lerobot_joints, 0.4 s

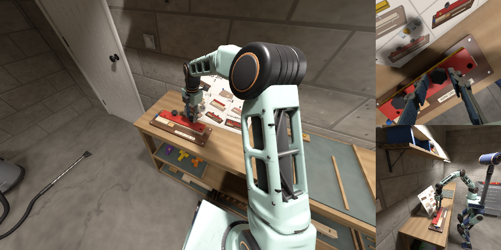R joints -32 41 14 78 -11 63 69, 467 385 89, 0 0 -100, -36 -93 0, 48. Torso joints 326. Base. Camera -10 170 609, 59 30 -75, 45 -89 0
{"j1.pos": -32.4, "j2.pos": 40.9, "j3.pos": 14.4, "j4.pos": 77.9, "j5.pos": -10.5, "j6.pos": 62.8, "j7.pos": 69.3, "grip.pos": 35, "t1.pos": 325.6, "forward.pos": 0.0, "left.pos": 0.0, "turn_left.pos": 0.0}

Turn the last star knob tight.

{"j1.pos": -25.7, "j2.pos": 42.8, "j3.pos": 25.6, "j4.pos": 77.5, "j5.pos": -19.3, "j6.pos": 64.6, "j7.pos": 19.7, "grip.pos": 35, "t1.pos": 325.6, "forward.pos": 0.0, "left.pos": -0.1, "turn_left.pos": 0.0}
